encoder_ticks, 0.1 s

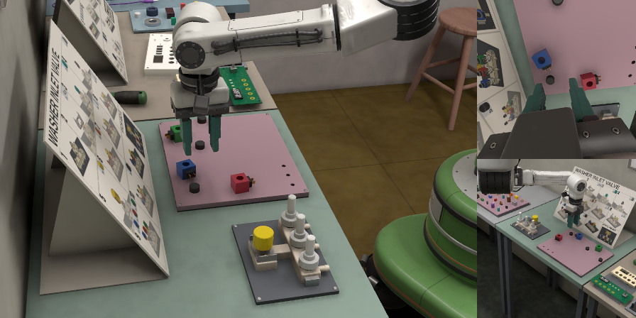R joints -27 65 90 65 -68 -80 70, 869 -116 86, -1 0 -100, -93 36 1, 40. Torso joints 553. Base. Camera 1449 757 744, -51 -66 -55, -80 60 2
1746,2787,3077,2789,1280,1140,2848,40,553,0,0,2048

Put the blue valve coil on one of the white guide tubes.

1806,2771,3054,2734,1299,1154,2712,40,555,0,0,2048
